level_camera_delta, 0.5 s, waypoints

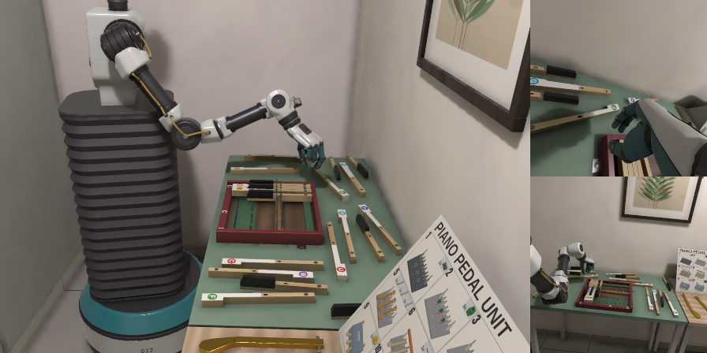R 154 570 1341, 5 100 2, 87 -3 -49, 20, tips 15 29 125, 24 64 126, 6 64 126, -10 40 66, -22 39 59. Base. Camera 665, 1 42 91, 100 -2 0

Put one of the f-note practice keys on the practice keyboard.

R544520578496415500496t501502500i500498500m500498500r500500500l500500500 B500500500
